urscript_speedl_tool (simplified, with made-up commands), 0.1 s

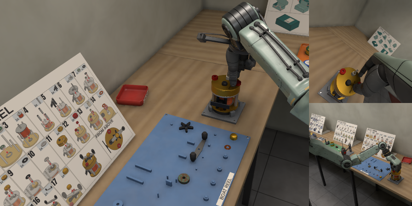R 215 509 797, 0 100 1, 42 -1 91, 15, tips 21 30 149, 21 76 150, 8 53 90, -14 48 80. Base. Camera 635, -5 60 80, 100 8 0

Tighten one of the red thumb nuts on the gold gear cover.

speedl(in_tool([-0.036, -0.041, -0.006, 0.00, 0.00, 0.00]), a=5)
rq_move(249)
set_thumb([-0.002, 0.010, -0.003])
set_index([0.000, 0.000, 0.000])
set_middle([0.000, 0.000, 0.000])
set_ring([0.000, 0.000, 0.000])
set_base([0.000, 0.000, 0.00])
